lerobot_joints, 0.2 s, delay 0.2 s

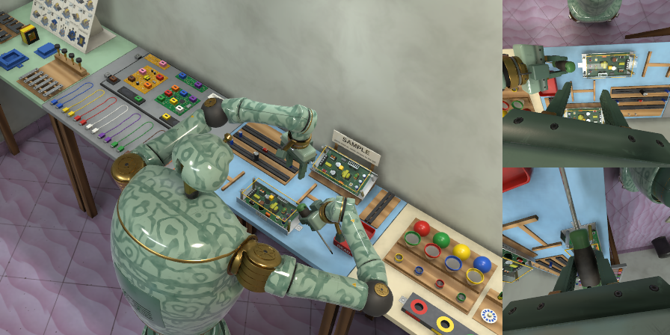R joints 76 63 -73 121 -103 68 -55, 443 -161 136, 10 60 -79, -99 7 -7, 33. L joints 113 -6 -75 72 149 -135 -64, 452 -85 309, 0 0 -100, 26 97 0, 50. Torso joints 278. Base. Camera -539 -695 1602, 52 41 -75, 64 -77 2
{"right_j1.pos": 76.1, "right_j2.pos": 63.2, "right_j3.pos": -72.6, "right_j4.pos": 121.0, "right_j5.pos": -102.7, "right_j6.pos": 68.4, "right_j7.pos": -54.8, "right_grip.pos": 30, "left_j1.pos": 112.8, "left_j2.pos": -5.7, "left_j3.pos": -75.4, "left_j4.pos": 72.4, "left_j5.pos": 149.0, "left_j6.pos": -135.0, "left_j7.pos": -63.8, "left_grip.pos": 46, "t1.pos": 277.9, "forward.pos": 0.0, "left.pos": 0.0, "turn_left.pos": 0.0}

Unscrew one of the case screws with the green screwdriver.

{"right_j1.pos": 59.8, "right_j2.pos": 68.9, "right_j3.pos": -59.5, "right_j4.pos": 120.5, "right_j5.pos": -70.9, "right_j6.pos": 45.6, "right_j7.pos": -68.8, "right_grip.pos": 21, "left_j1.pos": 112.8, "left_j2.pos": -12.2, "left_j3.pos": -75.0, "left_j4.pos": 65.0, "left_j5.pos": 146.6, "left_j6.pos": -134.5, "left_j7.pos": -65.3, "left_grip.pos": 46, "t1.pos": 277.9, "forward.pos": 0.0, "left.pos": 0.0, "turn_left.pos": 0.0}
